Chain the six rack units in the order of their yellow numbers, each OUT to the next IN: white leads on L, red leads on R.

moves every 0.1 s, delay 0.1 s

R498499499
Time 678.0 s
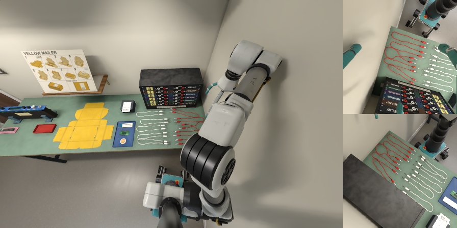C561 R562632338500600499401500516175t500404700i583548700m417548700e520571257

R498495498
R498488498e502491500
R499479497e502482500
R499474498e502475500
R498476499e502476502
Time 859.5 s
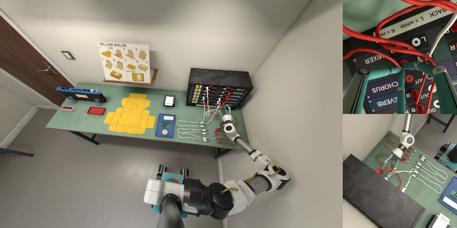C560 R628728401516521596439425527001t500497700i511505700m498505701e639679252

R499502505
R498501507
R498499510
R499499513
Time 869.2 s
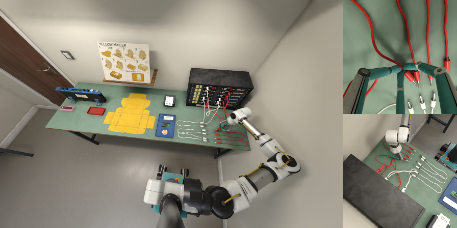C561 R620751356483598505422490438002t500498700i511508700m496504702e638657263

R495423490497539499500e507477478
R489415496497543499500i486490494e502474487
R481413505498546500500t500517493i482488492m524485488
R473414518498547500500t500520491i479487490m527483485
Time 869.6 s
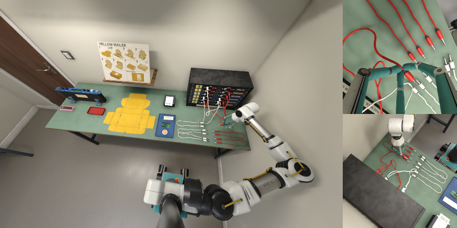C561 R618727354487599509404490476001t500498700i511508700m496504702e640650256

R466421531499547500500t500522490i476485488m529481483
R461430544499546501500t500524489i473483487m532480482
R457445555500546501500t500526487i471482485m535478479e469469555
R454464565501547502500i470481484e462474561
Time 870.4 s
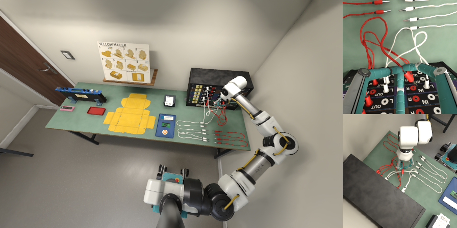C561 R596700386498599517429487569000t500499699i510508699m496504702e625634283

R482545527504531502500
R489539516504524502500
R493529508503517502500
R496516503502510501500
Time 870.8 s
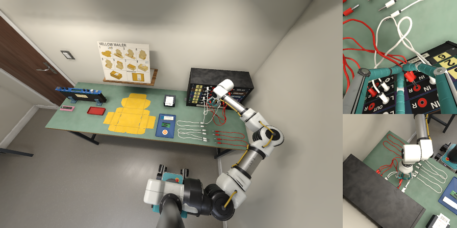C561 R591712395502598520454483587000t500499699i510507699m496504702e618639292

hold
hold
R498499499501500500500
hold
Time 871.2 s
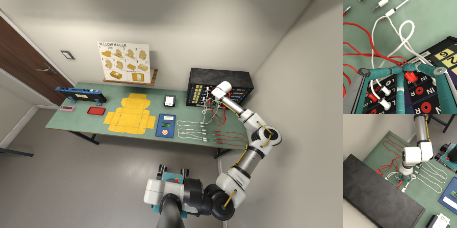C561 R590717396503598521462482591000t500499699i510507699m496504702e618641293

hold
R497499502504503499500
R496500505507505499500
R496500507507505499500
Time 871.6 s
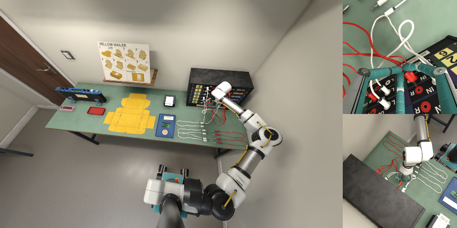C561 R590717396504597523463480591000t500499699i510507699m496504702e618641293

R498499509
R499499510
R500499510
R499499507
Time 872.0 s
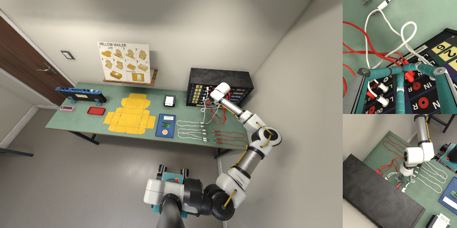C561 R590717399505596528466475591000t500499699i510507699m496504702e618642293

R499498503
hold
hold
hold
R500498504e496498503
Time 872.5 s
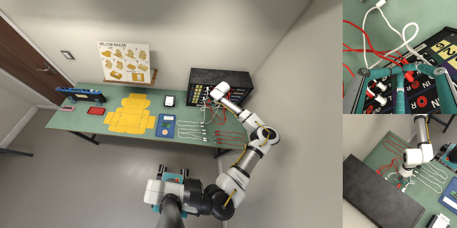C561 R590717401505596528466475591000t500499699i510507699m496504702e617642294

R501499508501500499500
R501499509506499498500
R500500506513499497500
R500501502521499496500
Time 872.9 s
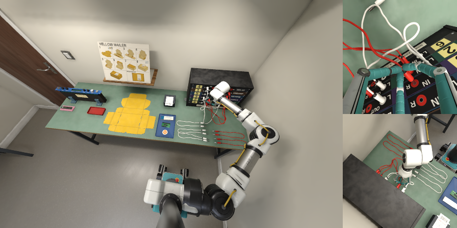C561 R591717403506595529465474590000t500498699i510507699m496503702e617642295

R499502497527499496500
R498502495532498496500
R498503495534498496500
R498504495534498495500
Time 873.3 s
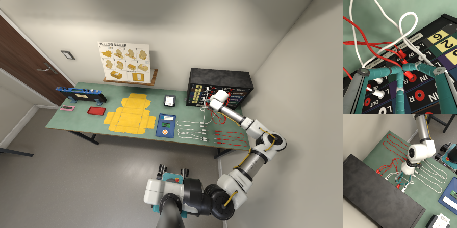C561 R592718405510585552463455581000t500498699i510506699m496503701e626646286

R498504496534498495500
R497503497530498496500e517538471
R497502499525498497500t500522491i476486489m530482483
R498502500521498498500t500516494i483489492m523486488
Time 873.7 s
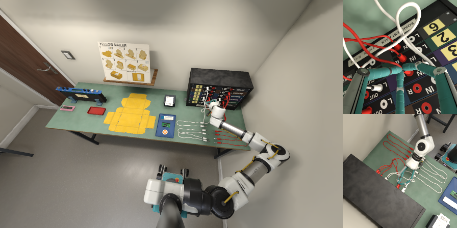C561 R591718405513562578458432561000t500499699i510507699m496503701e634658275

R498502501520498498500t500511497i490493496m517489492
R499503501523499497500t500509498i492495497m514491494
R499504501528499496500
R499506501529499496500
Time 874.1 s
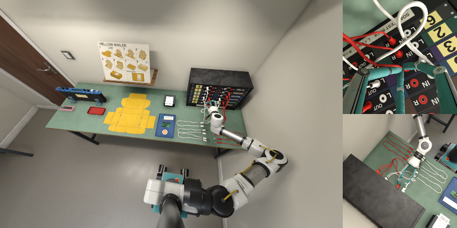C561 R591718405512546588456423546000t500498699i511506699m496504702e635667270

R499506501527498496500e496536492
R498504503519498497500
R499501506
R499499510
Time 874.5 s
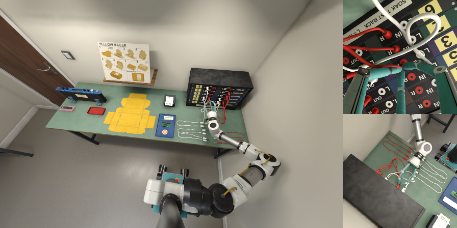C560 R591718405513517598452415521001t500498700i512505699m497505702e634678267

R500497513
R500497516
R500498517
R500498514
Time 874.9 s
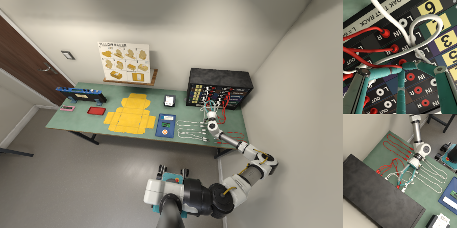C560 R591718408512513598451414517002t500498700i512505699m497505702e633680269

R500498514i489496497m514488493
Rt500512496i488495497m515488492
Rt500513495i486494496m517487491
Rt500514495i485493496m518486491
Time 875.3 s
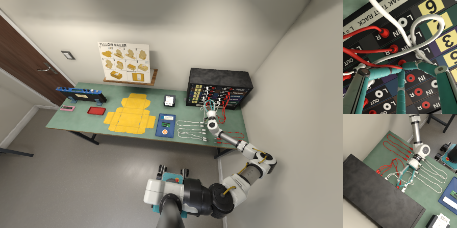C560 R591718410512513599451414517002t500498700i512506698m497505701e632680271

Rt500515494i484492495m519485490
Rt500516494i482491495m520485490
R499498511t500517493i481491494m522484488
R499498507t500515494i483492495m519486490
R498498500t500504497i489496498m507492494
R498497493499500501500t500493500i497500501m495499498
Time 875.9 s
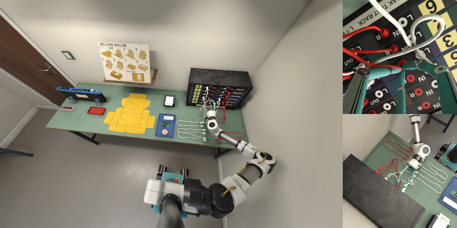C560 R591718410512513598451414517001t500498700i512505698m498505701e632680271

R498494486495500501500t500489501i500502502m490502499
R501488480489500501500t500489501e513478484
R505480476482501502500t500490500e516465481
R507473473477502502500e515457483
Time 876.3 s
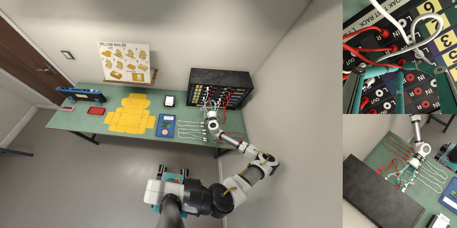C561 R591717407512516598452414519010t500490699i512506699m491505699e634678266

R505469471475505502500e511454489
R497473465472509502500t500502501e505458499
R486483456469513502500t500503501e499462510
R473498448466515503500t500503500e491466524
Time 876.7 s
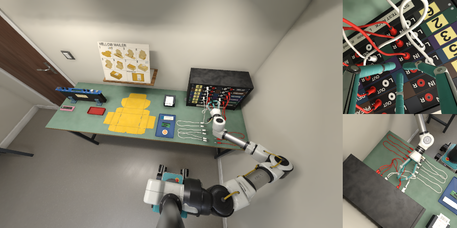C561 R593710397515541590456421543017t500483699i512507700m488507700e638665263

R461512445464516504500
R454525448464517505500
R449533455464518506500
R448539469464520507500
